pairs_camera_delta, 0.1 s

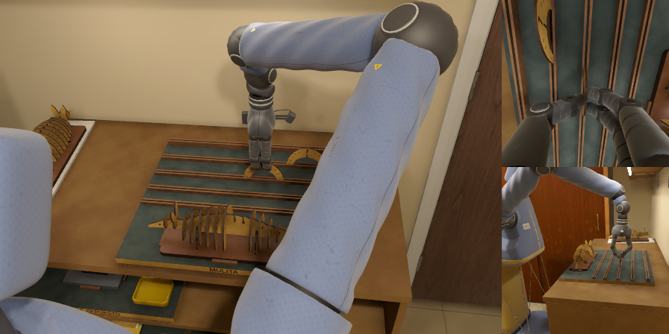R 33 -14 1276, 4 80 60, -15 60 -79, 0, tips 0 -10 175, 15 10 177, -15 10 178. Base. Camera 905, -4 -76 -65

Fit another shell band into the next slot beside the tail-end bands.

position x=-1 y=-12 z=-11 thumb thumb_x=+0 thumb_y=+26 thumb_z=-16 index index_x=+0 index_y=-21 index_z=-11 middle middle_x=+0 middle_y=-22 middle_z=-11 | base forward=+0 left=+0 turn_left=+0.0
